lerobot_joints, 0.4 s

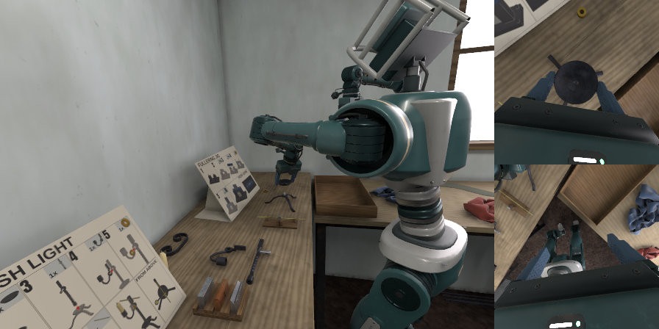R joints 134 55 -98 127 -53 97 -107, 295 -194 375, 0 0 -100, 0 -100 0, 110. L joints 93 5 -111 80 -108 58 -114, 541 -57 120, 41 -12 -91, -32 -95 -2, 78. Torso joints 475. Base. Camera -197 761 498, 76 -60 -25, -64 -77 -7
{"right_j1.pos": 134.3, "right_j2.pos": 55.0, "right_j3.pos": -98.3, "right_j4.pos": 127.0, "right_j5.pos": -52.8, "right_j6.pos": 97.3, "right_j7.pos": -107.4, "right_grip.pos": 100, "left_j1.pos": 93.2, "left_j2.pos": 4.5, "left_j3.pos": -111.3, "left_j4.pos": 80.5, "left_j5.pos": -107.9, "left_j6.pos": 58.1, "left_j7.pos": -113.9, "left_grip.pos": 71, "t1.pos": 474.7, "forward.pos": 0.0, "left.pos": 0.0, "turn_left.pos": 0.0}

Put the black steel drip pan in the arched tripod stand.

{"right_j1.pos": 134.3, "right_j2.pos": 55.0, "right_j3.pos": -98.3, "right_j4.pos": 127.0, "right_j5.pos": -52.8, "right_j6.pos": 97.3, "right_j7.pos": -107.4, "right_grip.pos": 100, "left_j1.pos": 92.7, "left_j2.pos": 4.5, "left_j3.pos": -111.6, "left_j4.pos": 80.3, "left_j5.pos": -108.3, "left_j6.pos": 57.8, "left_j7.pos": -113.7, "left_grip.pos": 62, "t1.pos": 474.7, "forward.pos": 0.0, "left.pos": 0.0, "turn_left.pos": 0.0}
